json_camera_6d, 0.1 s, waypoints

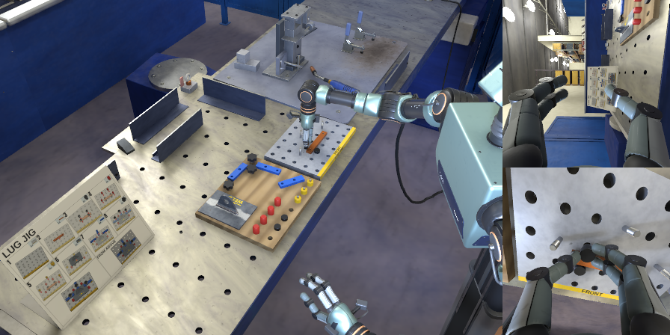R 223 -107 1946, 4 74 67, 20 -67 72, 15, tips 0 -16 145, 12 16 146, -12 15 147. L 137 300 1193, -63 -52 57, -2 75 66, 55, tips 0 37 145, 12 -35 146, -12 -35 146. Base. Camera 1283, -3 -74 -67
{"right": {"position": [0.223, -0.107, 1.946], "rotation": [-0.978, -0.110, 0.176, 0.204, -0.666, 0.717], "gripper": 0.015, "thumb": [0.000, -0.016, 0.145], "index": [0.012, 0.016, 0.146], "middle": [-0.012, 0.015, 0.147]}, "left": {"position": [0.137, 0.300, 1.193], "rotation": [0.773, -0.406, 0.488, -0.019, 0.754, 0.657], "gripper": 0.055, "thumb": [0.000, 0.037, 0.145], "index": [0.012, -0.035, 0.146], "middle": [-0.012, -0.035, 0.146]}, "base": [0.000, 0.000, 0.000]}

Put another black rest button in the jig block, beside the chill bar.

{"right": {"position": [0.223, -0.101, 1.951], "rotation": [-0.979, -0.116, 0.170, 0.204, -0.664, 0.719], "gripper": 0.000, "thumb": [0.000, -0.005, 0.141], "index": [0.012, 0.006, 0.142], "middle": [-0.012, 0.005, 0.143]}, "left": {"position": [0.137, 0.301, 1.192], "rotation": [0.773, -0.406, 0.487, -0.018, 0.754, 0.657], "gripper": 0.055, "thumb": [0.000, 0.037, 0.145], "index": [0.012, -0.036, 0.146], "middle": [-0.012, -0.036, 0.146]}, "base": [0.000, 0.000, 0.000]}
